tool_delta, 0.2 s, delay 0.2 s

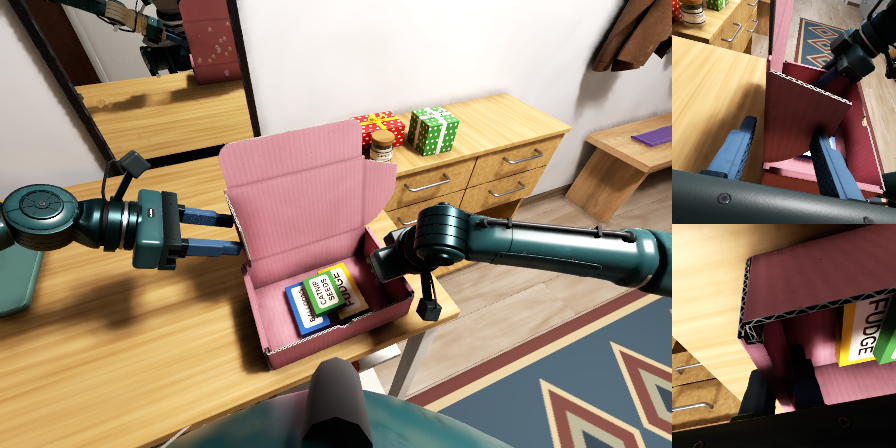R 92 472 350, -19 90 40, -92 -1 -40, 15. L -163 349 327, 81 49 34, 39 0 -92, 51. Base. Head 0 45. Camera 1313, 0 71 71, 100 0 0

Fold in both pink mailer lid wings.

R500500500499500500500 L523495536500501500477 B500500500 E500500
